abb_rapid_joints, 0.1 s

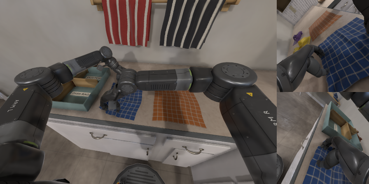R joints 99 2 -96 95 87 -48 16, 358 192 29, 0 0 -100, 16 99 0, 49, tips 15 15 124, 24 79 125, 6 79 125, -10 40 66, -21 39 60. L joints 94 35 -91 62 126 -76 -71, 560 171 28, 0 -1 -100, 7 100 -1, 50, tips 15 -15 124, 24 -79 125, 7 -80 125, -10 -40 66, -21 -39 59. Torso joints 301. Base. Head 8 42. Camera 93 14 430, 71 10 -69, 14 -99 0
T_ROB_R: MoveAbsJ [99.4,2.4,-95.9,95.4,87.5,-47.6,15.6], vmax, fine, tool0;
T_ROB_R: g_MoveTo 49.2;
T_ROB_R: Set_thumb [14.6,14.9,124.2];
T_ROB_R: Set_index [23.7,79.0,125.3];
T_ROB_R: Set_middle [6.3,79.1,125.3];
T_ROB_R: Set_ring [-9.6,39.9,65.7];
T_ROB_R: Set_little [-21.2,39.4,59.6];
T_ROB_L: MoveAbsJ [93.7,34.7,-91.5,61.5,126.5,-76.3,-71.3], vmax, fine, tool0;
T_ROB_L: g_MoveTo 49.5;
T_ROB_L: Set_thumb [15.3,-14.9,124.1];
T_ROB_L: Set_index [23.7,-79.1,125.4];
T_ROB_L: Set_middle [6.6,-79.6,125.3];
T_ROB_L: Set_ring [-9.8,-39.8,66.1];
T_ROB_L: Set_little [-20.9,-39.3,59.2];
Set_torso [301.3];
Set_base [0.0,0.0,0.0];
Set_head [8.0,41.9];

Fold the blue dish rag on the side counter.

T_ROB_R: MoveAbsJ [99.2,2.4,-96.2,95.6,87.1,-47.4,15.9], vmax, fine, tool0;
T_ROB_R: g_MoveTo 49.4;
T_ROB_R: Set_thumb [14.6,14.7,124.2];
T_ROB_R: Set_index [23.7,78.9,125.3];
T_ROB_R: Set_middle [6.2,78.5,125.2];
T_ROB_R: Set_ring [-9.7,39.8,65.7];
T_ROB_R: Set_little [-20.9,39.4,59.7];
T_ROB_L: MoveAbsJ [93.4,34.8,-91.5,61.8,126.4,-76.1,-71.3], vmax, fine, tool0;
T_ROB_L: g_MoveTo 49.6;
T_ROB_L: Set_thumb [15.5,-14.6,124.1];
T_ROB_L: Set_index [23.7,-79.3,125.4];
T_ROB_L: Set_middle [6.8,-79.5,125.2];
T_ROB_L: Set_ring [-9.8,-39.7,66.0];
T_ROB_L: Set_little [-20.7,-39.3,59.2];
